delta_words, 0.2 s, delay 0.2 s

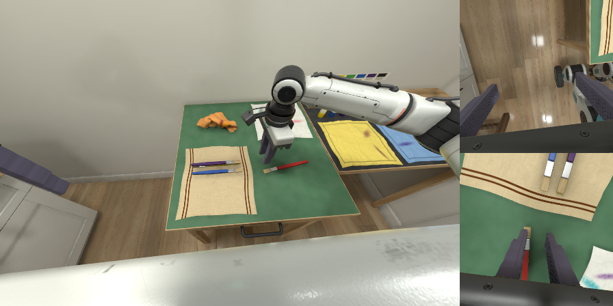R 121 436 300, 0 100 0, -18 0 98, 30. L -387 269 109, 0 100 0, 100 0 10, 128. Base. Head -6 54. Camera 1322, 0 81 58, 100 0 0

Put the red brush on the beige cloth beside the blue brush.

R right 80 down 14 away 8 ccw 3 L right 0 tipaway 0 B500500500 E499500
